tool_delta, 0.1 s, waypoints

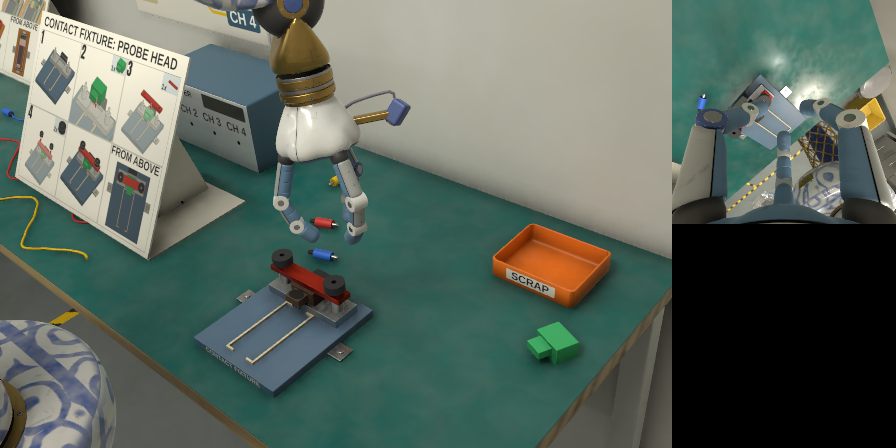R -51 486 705, 10 98 -18, -45 -12 -88, 43, tips 0 -30 146, 25 14 147, -25 14 147. Base. Camera 651, -6 57 82, 99 11 0

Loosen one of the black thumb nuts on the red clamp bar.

R489485511505484569501t500500500i500500500m500500500 B500500500
